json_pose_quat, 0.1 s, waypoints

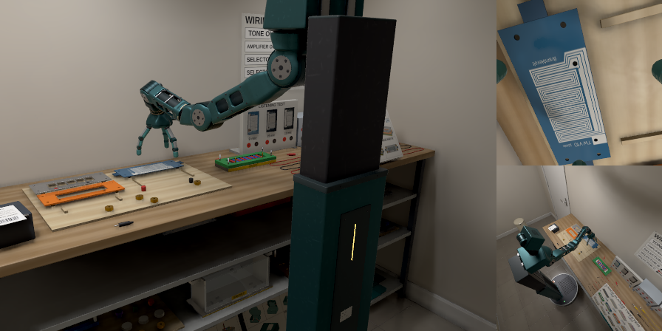R 667 115 93, 1 0 -100, -73 68 -1, 145, tips 0 -81 152, 70 41 153, -70 41 152. Base. Camera -742 779 503, 76 -59 -29, -61 -79 2
{"arm": {"position": [0.667, 0.115, 0.093], "rotation": [0.004, -0.398, 0.917, -0.002], "gripper": 0.145, "thumb": [0.000, -0.081, 0.152], "index": [0.070, 0.041, 0.153], "middle": [-0.070, 0.041, 0.152]}, "base": [0.000, 0.000, 0.000]}

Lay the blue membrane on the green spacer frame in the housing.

{"arm": {"position": [0.675, 0.143, 0.086], "rotation": [0.002, -0.648, 0.762, -0.002], "gripper": 0.146, "index": [0.069, 0.040, 0.152], "middle": [-0.070, 0.040, 0.152]}}
